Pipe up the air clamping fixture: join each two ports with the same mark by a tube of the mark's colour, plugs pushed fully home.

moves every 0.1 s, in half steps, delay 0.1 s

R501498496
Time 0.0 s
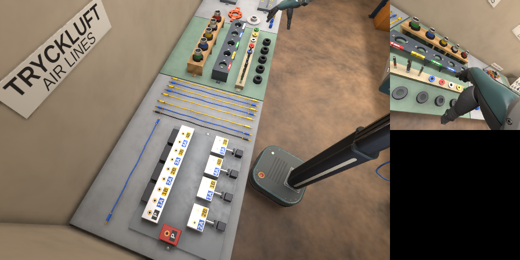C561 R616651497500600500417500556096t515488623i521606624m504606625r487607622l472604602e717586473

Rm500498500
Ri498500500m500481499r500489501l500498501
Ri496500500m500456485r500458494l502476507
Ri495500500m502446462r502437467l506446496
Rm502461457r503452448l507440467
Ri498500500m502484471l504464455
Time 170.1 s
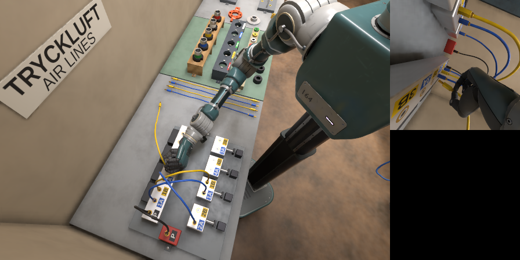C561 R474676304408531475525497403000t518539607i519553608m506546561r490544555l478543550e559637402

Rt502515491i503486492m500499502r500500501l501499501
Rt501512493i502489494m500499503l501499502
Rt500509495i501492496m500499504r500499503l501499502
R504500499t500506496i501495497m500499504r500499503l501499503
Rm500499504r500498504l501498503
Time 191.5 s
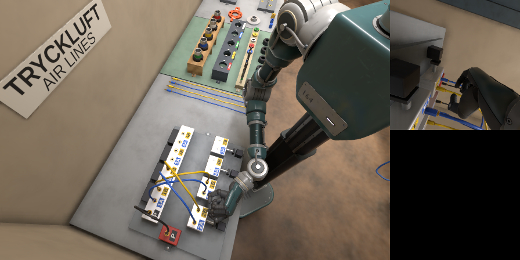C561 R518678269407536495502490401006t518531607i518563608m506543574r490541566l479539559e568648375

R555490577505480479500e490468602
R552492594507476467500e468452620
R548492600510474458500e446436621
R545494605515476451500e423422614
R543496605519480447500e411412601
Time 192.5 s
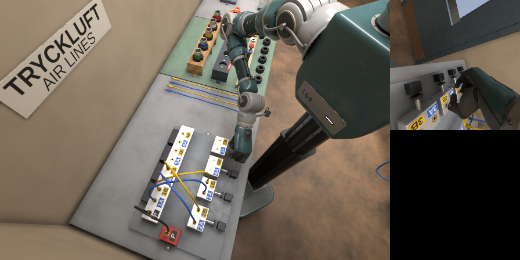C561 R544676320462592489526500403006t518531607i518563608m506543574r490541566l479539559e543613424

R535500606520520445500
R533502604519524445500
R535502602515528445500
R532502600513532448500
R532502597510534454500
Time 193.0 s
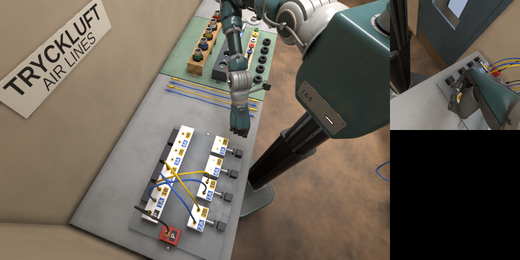C561 R555676348510599506508505400006t518531607i518563608m506543574r490541566l479539559e534583434

R530504587505534465500
R533506578502530473500
R537520578501530480500
R540538583500530488500
R542558581499528494500
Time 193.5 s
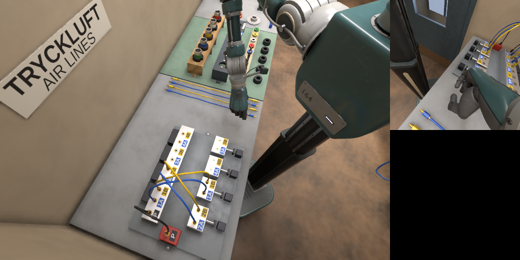C561 R562678368537593503484509402006t518531607i518563608m506543574r490541566l479539559e532565435

R540572567500524498500
R537574549502518498500
R529566534502512500500
R523552521500508502500
R518538512
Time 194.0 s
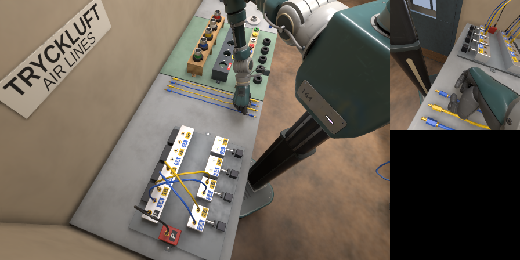C561 R572696385539592495465509407006t518531607i518563608m506543574r490541566l479539559e536576436

R513526506502502500500
R508516503502502500500
R504508501
hold
hold
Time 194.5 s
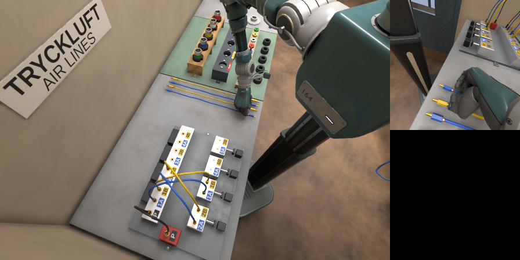C561 R574701387539592494463510408006t518531607i518563608m506543574r490541566l479539559e538582436

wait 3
R499498494
hold
R499500496
hold
hold
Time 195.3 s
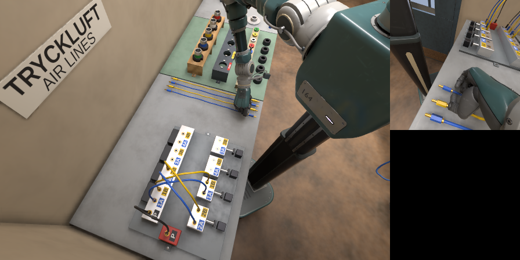C561 R574702387539592494463510407006t518531607i518563608m506543574r490541566l479539559e538582436

R501506494
R499512492
R499518490
R497522490
R499524492
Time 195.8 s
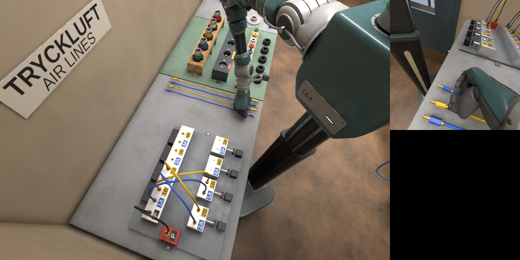C561 R574704385539592494463510407006t518531607i518563608m506543574r490541566l479539559e539584436

R501520496
R502514498
R500508498
hold
R502506500
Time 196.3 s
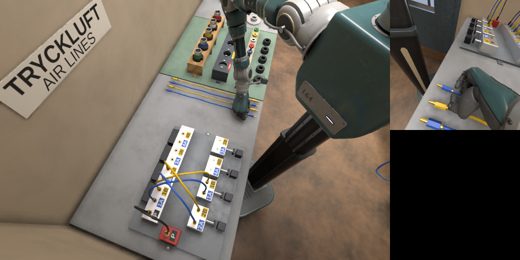C561 R573708384539592494463509407006t518531607i518561606m506543574r490541566l479539559e540588435

Ri499502502
Rt500500499i499502503
Rt500503500i500500503
Rt500505499i500498502
R502506502t500505500i500497502
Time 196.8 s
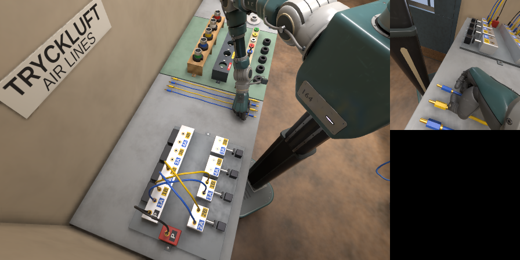C561 R573708384538592493463509407004t518532607i519560606m506543574r490541566l479539559e540588435

Ri500497502
Ri500497502
Rt499502500i500497502
Rt499503500i500497502
Ri500497501
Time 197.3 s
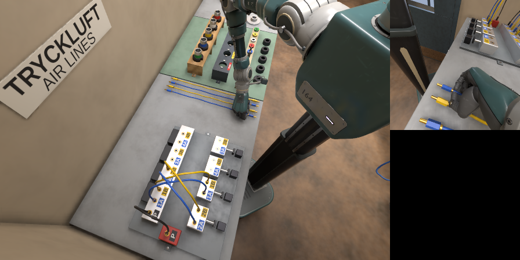C561 R573708384539592494463509407000t518536607i519555607m506543574r490541566l479539559e540588435

Rt499504500i499502501
Rt500501499i500499500
Rt500505497i501496498m500500499r500500499l500500499
Rt500508495i501492496m500500497r500500497l500500497
R502504502t500509495i501491496
